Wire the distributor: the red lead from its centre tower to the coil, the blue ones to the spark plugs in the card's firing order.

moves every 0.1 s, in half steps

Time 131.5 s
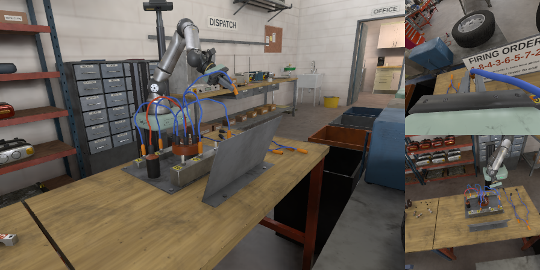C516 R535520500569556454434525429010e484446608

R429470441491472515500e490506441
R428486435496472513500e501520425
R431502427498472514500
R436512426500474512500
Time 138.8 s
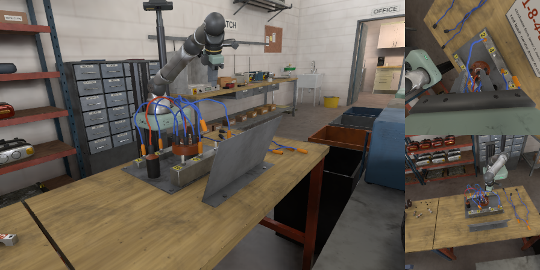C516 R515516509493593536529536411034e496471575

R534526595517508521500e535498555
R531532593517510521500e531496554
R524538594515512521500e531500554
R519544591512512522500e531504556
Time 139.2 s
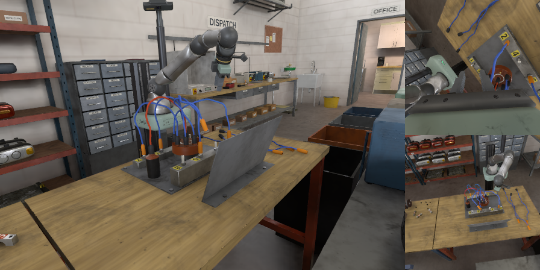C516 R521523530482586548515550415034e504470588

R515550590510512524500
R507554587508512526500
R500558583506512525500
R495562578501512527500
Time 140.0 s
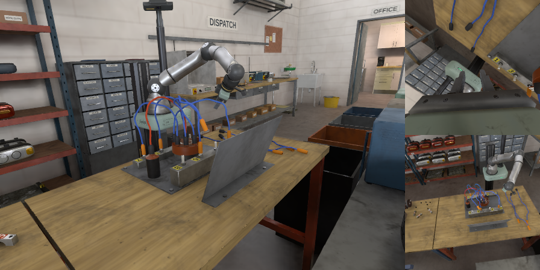C516 R520550567460572556476551418034e516479615

R475570565489514529500
R471572562487514528500
R471574564485512528500
R469574562485510528500
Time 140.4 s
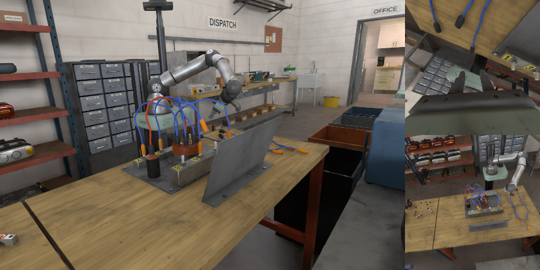C516 R514567581451568554458536417034e521488629

R465574559485512526500
R464574557483512526500e512564561
R464576557481510525500
R464574555482510523500
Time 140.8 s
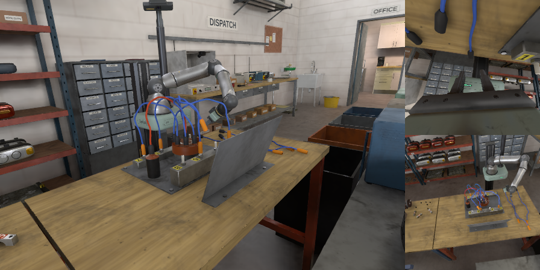C516 R506584595442564550445515418034e524502642

R465572549482508521500
R471560538487506516500
R484530520494504509500
hold
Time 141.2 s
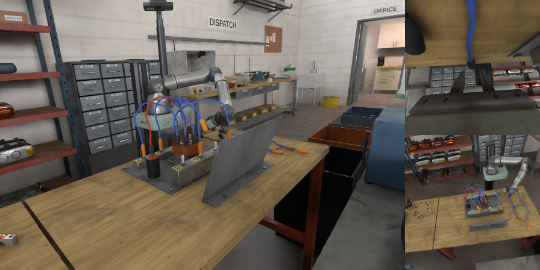C516 R499596603436561547440500420034e524512650

hold
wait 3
R502500500
hold
hold
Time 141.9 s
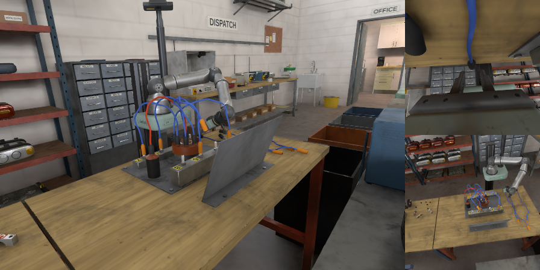C516 R500596603436561548440500420034e524512650

R493514507502500502500
R485528514503500505500
R483532513505500507500
R486530512505500507500
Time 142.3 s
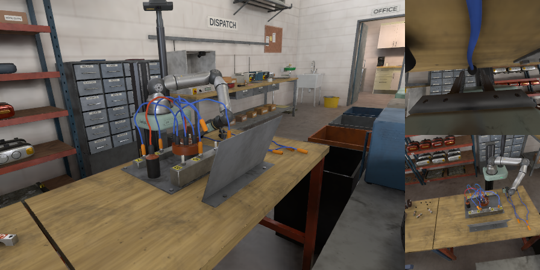C516 R497601605434557549440500420034e524516650

R490518508503502505500
hold
hold
R500500500500500500466
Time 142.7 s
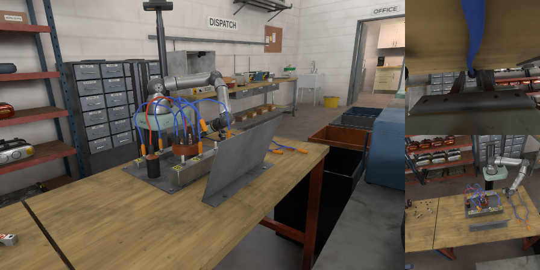C516 R496603606434555550439500420029e524518649

hold
hold
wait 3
R500470490495500495500
R496438475490502490500e492456511
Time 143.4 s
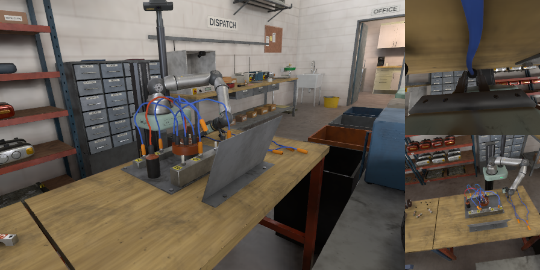C516 R496600605434557549439499420021e524516650

R493432456482506485500e491446507
R492440442475508481500
R489448437473508479500
R489456437474508477500
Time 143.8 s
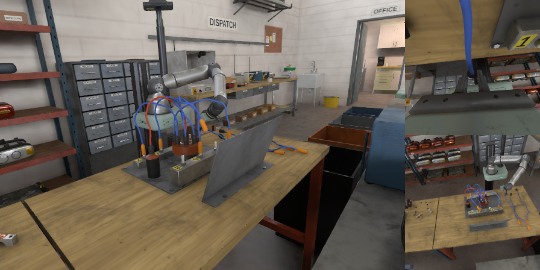C516 R494587593447574542435495425021e522504650

R489466437472508477500
R487472437471508479500
R487476437471508479500
R487480437472508477500e496480489
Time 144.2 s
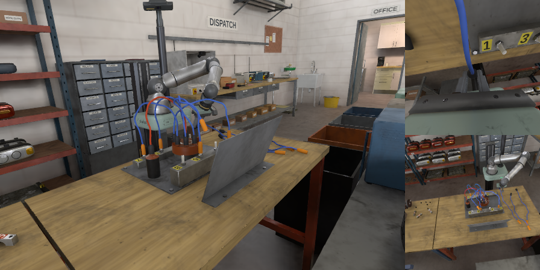C516 R491580579464589527428492431021e520496647

R484484438471508479500
R483488436471508479500
R479492435471510479500
R477494435472510477500
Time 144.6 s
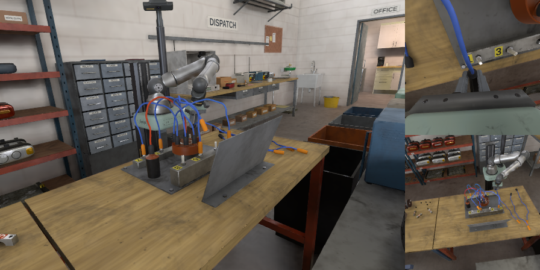C516 R487577565481598508422490438021e520492643

R475498435474510477500e503486460
R469500434474512477500e505488450
R466500429474514477500e502484440
R464500429475516477500e500484429
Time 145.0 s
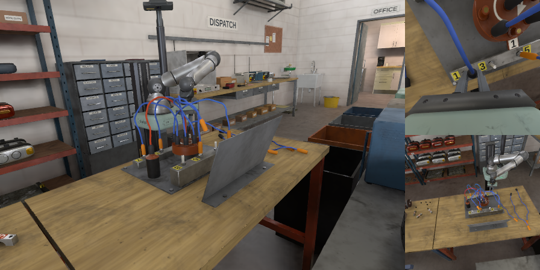C516 R481577549499599489415493447021e521488631

R464498429475518479500e498488429
R467492431475520481500e495490434
R472484436476524484500e496494451
R480478440476524486500e499500469
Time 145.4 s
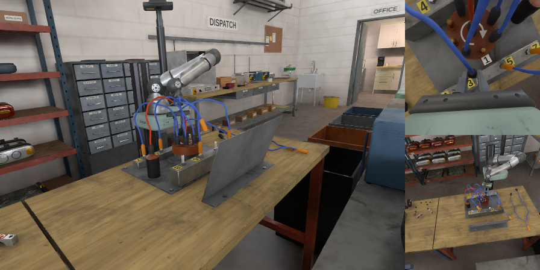C516 R473575534510595470407498462021e520486617

R489472445475526490500
R496470453475526492500
R501482460477524492500
R504496468481522495500
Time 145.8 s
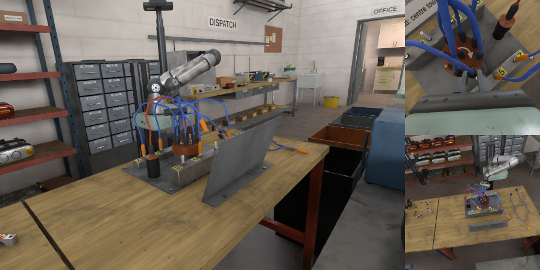C516 R472570523509587452402500481021e521487616

R503500482488512498500
hold
R500500500
R500500500500500498500
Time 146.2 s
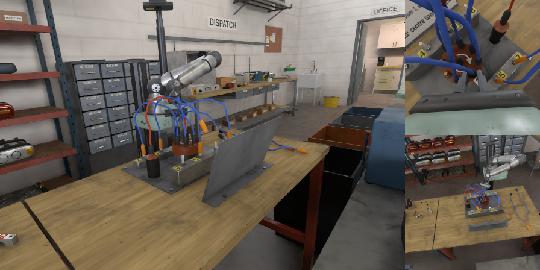C516 R472570521507584447401500487021e522489618

Re502504498
R500500500
hold
hold
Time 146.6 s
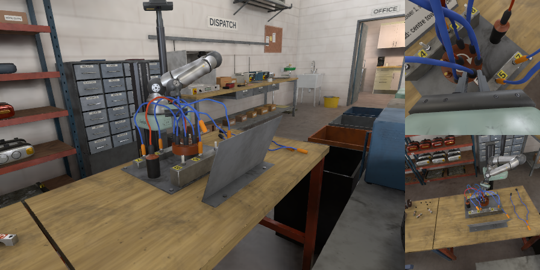C516 R472570521507584447401500487021e522490618

hold
hold
hold
hold
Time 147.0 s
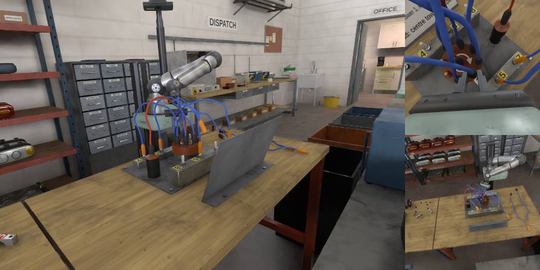C516 R472570521507584447401500487021e522490618

hold
R500508498
R502518498
R502524498
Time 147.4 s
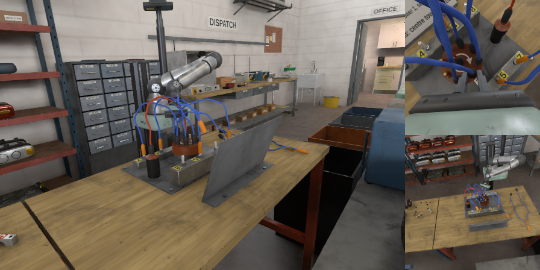C516 R472572520507584447401500487021e522491617

R500526500
R500524500e509524493
R500520498
R500522498504500501500
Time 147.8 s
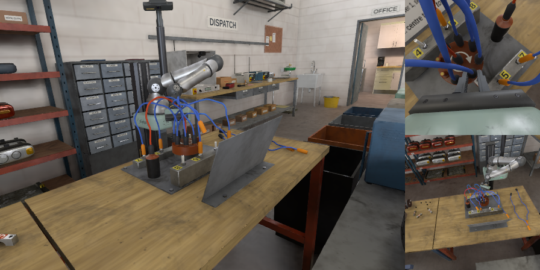C516 R472575520507584446401500487021e524495616

R501526496
R501520496
hold
hold
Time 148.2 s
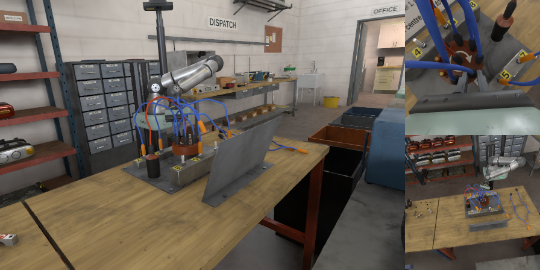C516 R472576520507584446401500487021e524495615

R500510498
R500500500502498500500
R500498502
hold
hold
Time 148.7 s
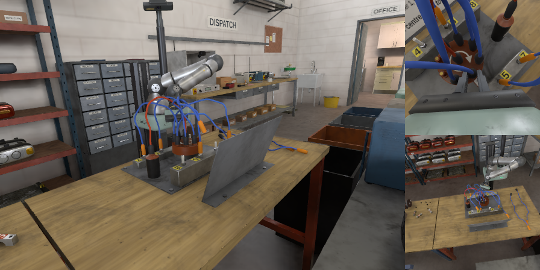C516 R472576520508584446401500486021e523494615

R500498500500500502510
R500498500500500502507
hold
hold
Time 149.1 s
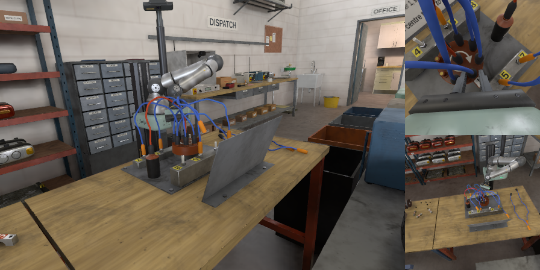C516 R472576520507584446401500486028e523494616

R498486510e498492514
R498458526e488470534
R501454539507506497500e482450546
R513482545516514493500e477448537
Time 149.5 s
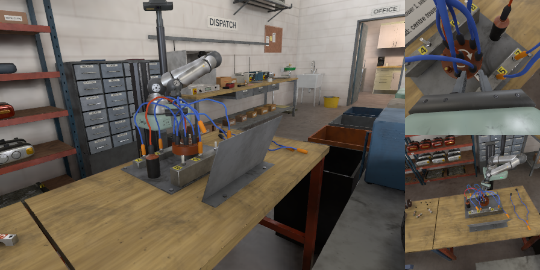C516 R472569525507585448401501488028e521488622

R525512543520518487500e480460523
R538534539521520481500e488478508
R549546531516520476503e498494502
R559550524509518473500e502504498
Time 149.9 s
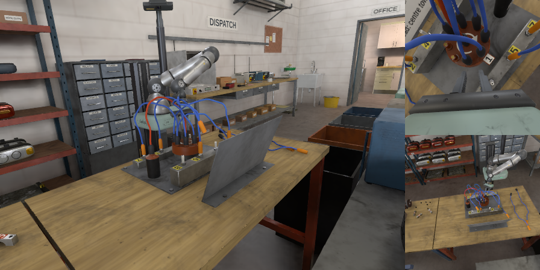C516 R480575534512591459401515504031e519482625

R565548521501516470500e505514505
R568546516498514467500e514526513
R575542515493516468500e514536525
R581540514491520472500e512538547
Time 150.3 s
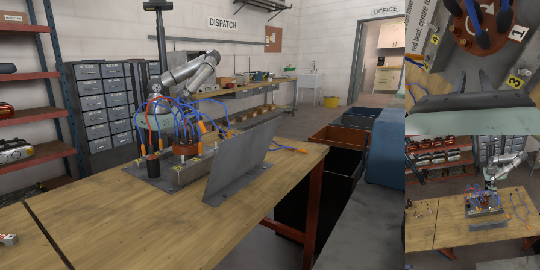C516 R496585538528585456409538516031e521488629

R586538517492524476500e505534562
R592532518493528483500e496520570
R595524514494532487500
R594518510498534489500e482464523
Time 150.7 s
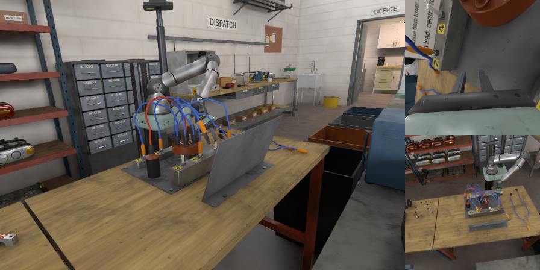C516 R516593541529578445421552532031e520492642

R595510504500534490500e477436480
R596500496504534490500e478434453
R595494488508532489500e484450442
R596486476511530486500e488460429
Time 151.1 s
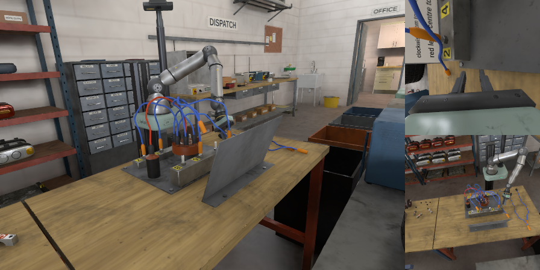C516 R538594541520578441436557553031e516479634

R593484467513528484500
R590486459515526482500
R580496449515522482500
R561512440513518484500
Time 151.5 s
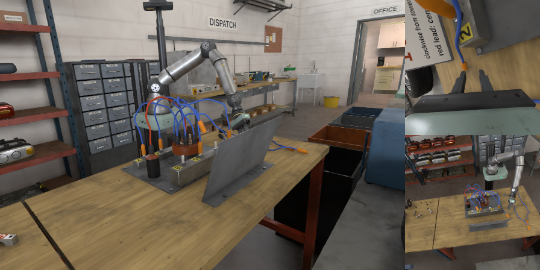C516 R558591532519582445456557570031e514475614

R537518452510510490500
R516510478
R503502496500500498500
hold
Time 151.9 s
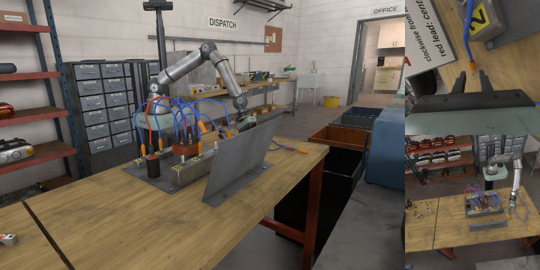C516 R563593526520583448463555574031e514478605

hold
hold
hold
R498502502
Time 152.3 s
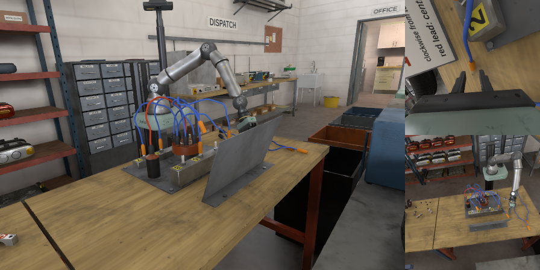C516 R563593526520583448463556574031e514478605

hold
hold
hold
R498514487
R498526477500498500500
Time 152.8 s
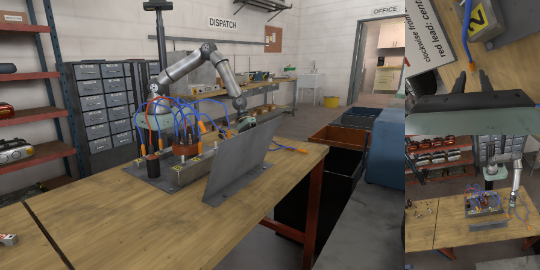C516 R562595525520583448463556574031e515479604

R499530473500496498500
R498526475
R499516484500498498500
hold
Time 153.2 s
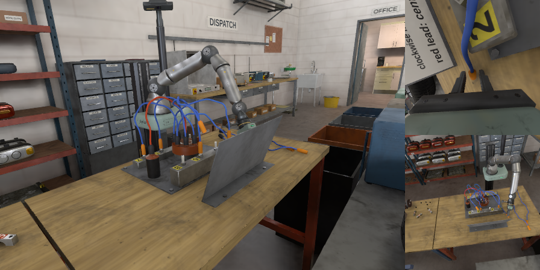C516 R562600520522583449462556574031e516483599

hold
R500500502500500500469
hold
hold
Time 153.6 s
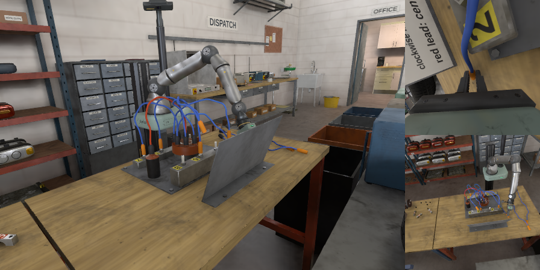C516 R562600520522583449462556574012e516483599

hold
hold
hold
R494470501498498502500
R484438499497498504500
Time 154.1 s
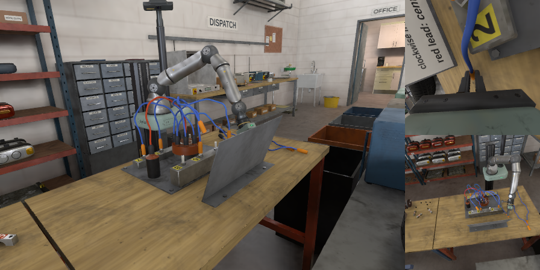C516 R561598520522583448461556573010e515481599

R467424502499496508500
R449424503498494512500
R434430509497492516500
R422442517497492520500
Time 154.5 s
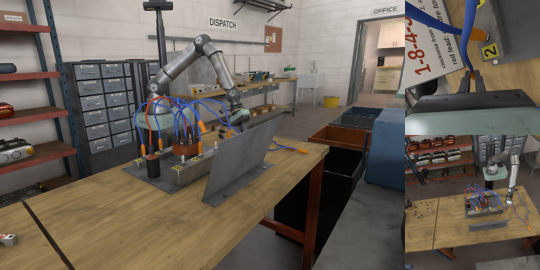C516 R551581521518583447453554570010e505466602

R416460528498494524500
R414474538499498526500
R413486546499500528500e480474543
R413498554499502530500e488482547
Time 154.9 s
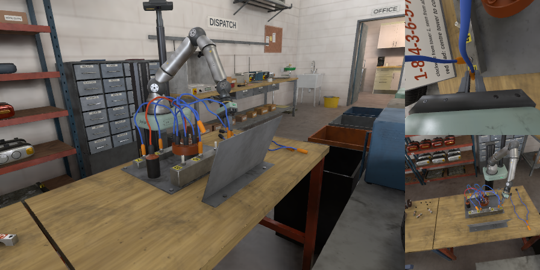C516 R532575529503585447441545568010e499457611

R413504556500504533500e497492550
R413506556500506533500e501498551
R415508556498504532500e502502547
R413504556498504534500
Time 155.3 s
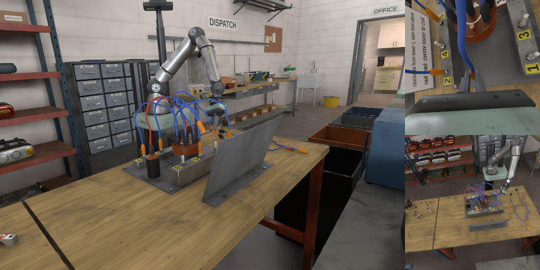C516 R512576542482583447434530569010e498455622

R413500556500502535500
R413496556500500533500
R415494554502498533500
R420496551503496531500
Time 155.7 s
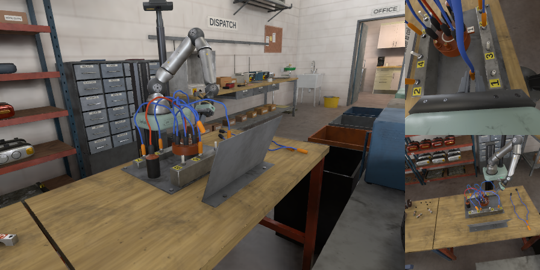C516 R493575554461575447428512569010e497455632

R436508540504496525500
R457518527503498519500
R480514513502500511500
R495504505
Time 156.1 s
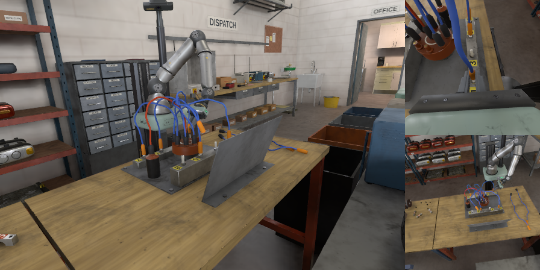C516 R483577561452570447426500567012e499458636

hold
hold
hold
hold
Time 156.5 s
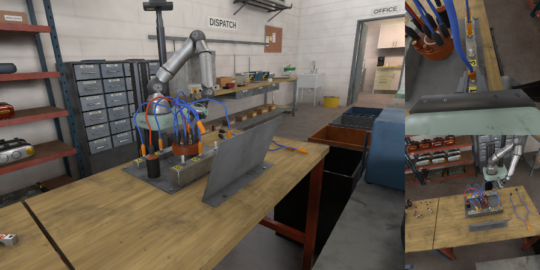C516 R483577561452570448426500568015e499458635

R502510498499498504500
R503518496497496508500e524524502
R502520498497496506500e524524502
R500520500e520520501
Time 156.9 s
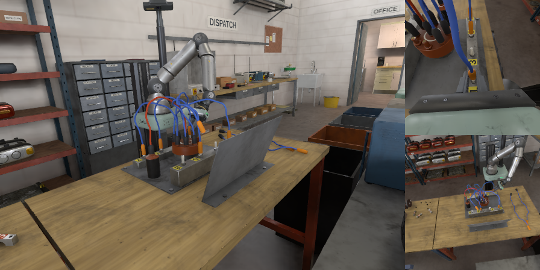C516 R483581561451568445425498566016e503462636

R498524498e518522501
R498524498e518522501
R497520495500500498500e516520499
R497520495502500498500e513516496
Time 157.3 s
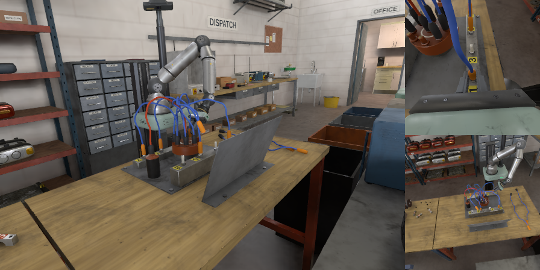C516 R483584561451568445425498566016e506465636

R495524495
R495524493503500496500
R495522493
hold
hold
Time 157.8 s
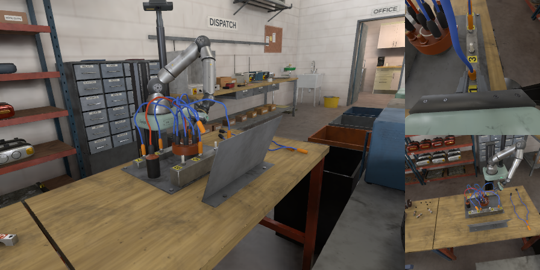C516 R483585561451568446425498566016e507466636

R497512495502500500500
R498502498500500502500
R498498498
hold
hold
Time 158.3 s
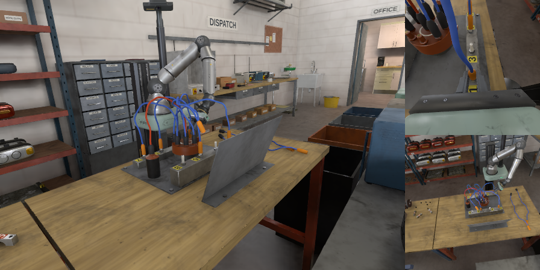C516 R483585561451568446425498566016e506466636

R498498498498500502511
hold
hold
hold
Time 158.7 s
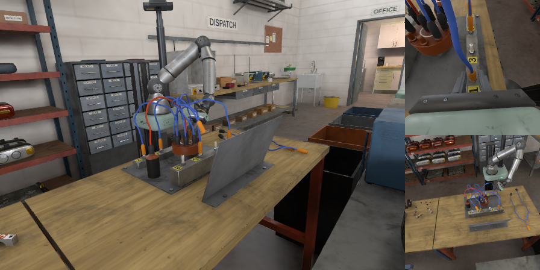C516 R483585560450567445425498566027e507466636

R508488510
R522464524
R529456533508496499500
R527468531520492499500
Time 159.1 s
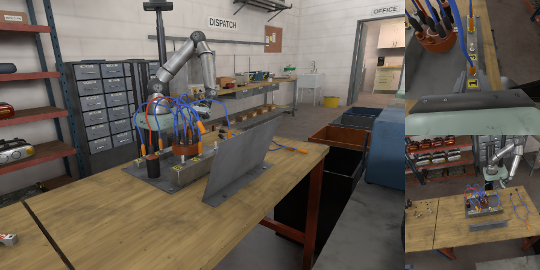C516 R488578566452570448423495564027e500459637

R523482522529490499508
R517490517533486498500
R513494517533486498500
R512496514533486498500
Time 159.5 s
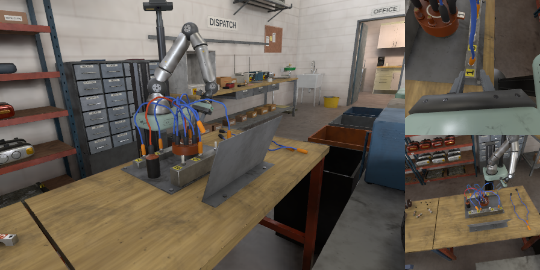C516 R491575570458582462417482553035e489448626

R514498515533484496500
R514498515533484496500
R514500515531484495500
R514500515531484495500
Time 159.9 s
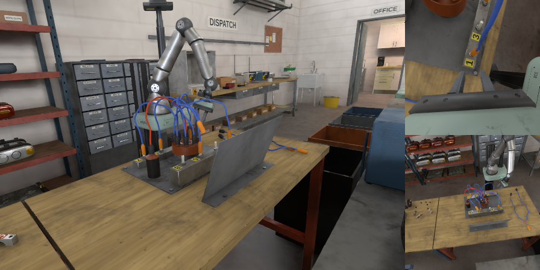C516 R494575573464591478411474536035e482443616

R515500517532484493500
R517500517532484493500
R519502518533484496500
R521504518533484496500
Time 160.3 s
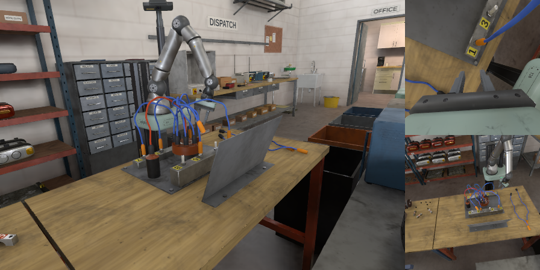C516 R499575577470595497406471517035e478442608

R521506518532486493500
R523508520532486493500
R527512521533484496500
R531514522533484496500
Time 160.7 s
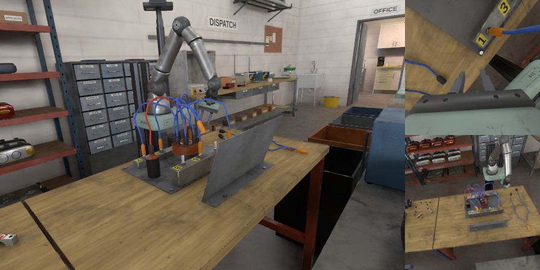C516 R504577582473595518404472499035e479445599

R534516524532484493500
R536518525532484493500
R540522525531486495500
R543524524533486496500
